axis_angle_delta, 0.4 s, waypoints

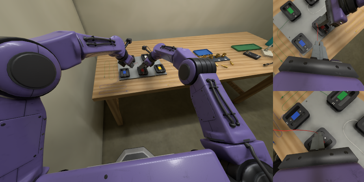R 735 -120 57, 30 54 -79, 86 -50 -1, 0. L 645 -40 149, 41 -38 -83, -74 -67 -6, 3. Camera 125 -9 537, 61 -8 -79, -12 -99 0

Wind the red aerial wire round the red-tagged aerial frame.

right position: 0.0 0.0 0.0; rotation: 0.32 -0.66 -0.68 0.1
left position: -0.2 -0.1 0.1; gripper: 0.0
